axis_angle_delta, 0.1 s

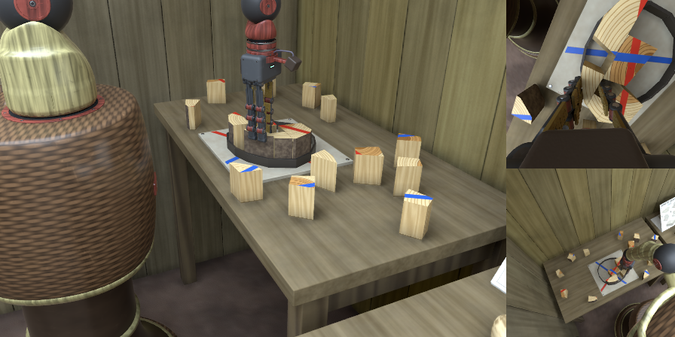R 451 96 93, 1 1 -100, 68 73 2, 30. Base. Camera 258 -904 497, 15 88 -44, 98 -17 -1

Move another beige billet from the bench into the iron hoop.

position: 0.0 -0.1 -0.5; gripper: 2.5
base: 0.0 0.0 0.0
